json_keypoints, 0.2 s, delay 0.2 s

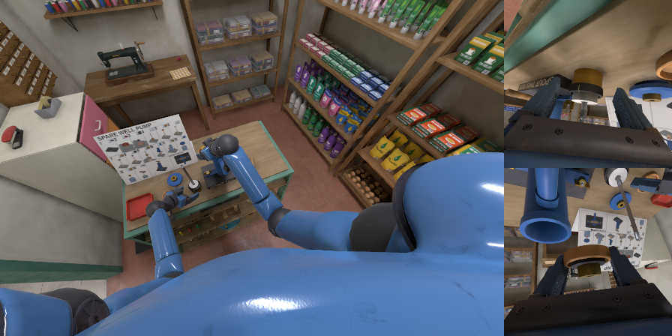R 594 72 306, 56 43 -71, -61 79 0, 67. L 537 223 65, 58 -41 -71, 58 82 0, 86. Base. Camera 97 -17 901, 51 -13 -85, -24 -97 0
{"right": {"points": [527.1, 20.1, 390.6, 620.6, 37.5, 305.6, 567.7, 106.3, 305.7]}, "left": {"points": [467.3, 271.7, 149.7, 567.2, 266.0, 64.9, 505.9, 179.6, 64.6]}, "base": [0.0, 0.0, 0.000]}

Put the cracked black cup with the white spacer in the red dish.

{"right": {"points": [526.9, 19.9, 391.2, 616.0, 43.2, 306.3, 572.0, 100.5, 306.4]}, "left": {"points": [469.7, 269.2, 150.1, 569.7, 263.5, 65.3, 508.3, 177.1, 65.1]}, "base": [0.1, 0.2, 0.000]}
